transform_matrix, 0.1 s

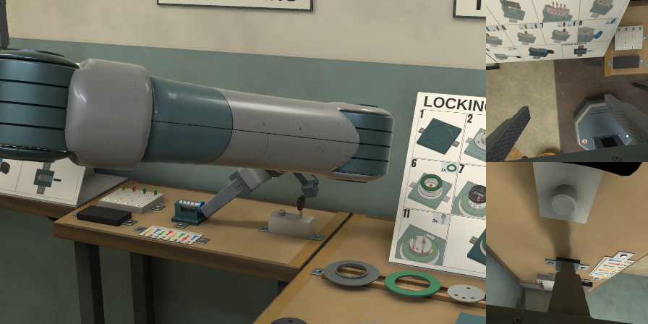R 693 -179 30, 7 76 -65, -100 9 0, 0. L 612 269 307, 0 0 -100, 0 -100 0, 128. Camera -634 -755 590, 89 34 -31, 35 -94 -2
right matrix: -0.055 -0.996 0.068 0.693 -0.650 0.087 0.755 -0.179 -0.758 -0.003 -0.652 0.030; gripper: 0.000
left matrix: 1.000 0.002 -0.001 0.612 0.002 -1.000 0.002 0.269 -0.001 -0.002 -1.000 0.307; gripper: 0.128

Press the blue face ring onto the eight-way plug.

right matrix: -0.052 -0.996 0.066 0.693 -0.644 0.084 0.761 -0.164 -0.763 -0.004 -0.646 0.028
left matrix: 1.000 0.001 -0.002 0.613 0.001 -1.000 0.000 0.270 -0.002 0.000 -1.000 0.307
